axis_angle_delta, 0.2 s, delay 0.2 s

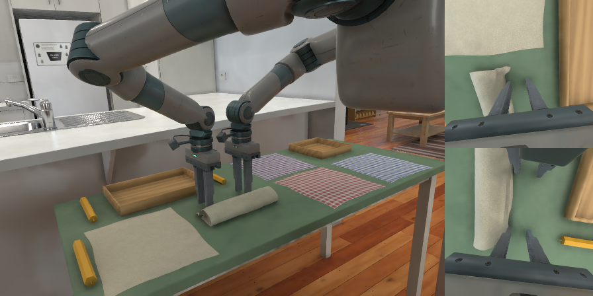R 524 -28 21, 0 0 -100, 100 -9 0, 38. L 538 120 22, -1 0 -100, 100 -9 -1, 37. Base. Camera -165 616 413, 75 -61 -25, -64 -77 -5

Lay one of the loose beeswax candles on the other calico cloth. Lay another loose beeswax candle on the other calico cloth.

right position: 1.1 -0.7 4.6; rotation: -0.44 -0.82 0.37 0.1
left position: 1.2 0.4 4.6; rotation: 0.21 -0.98 0.00 0.4; gripper: 4.0
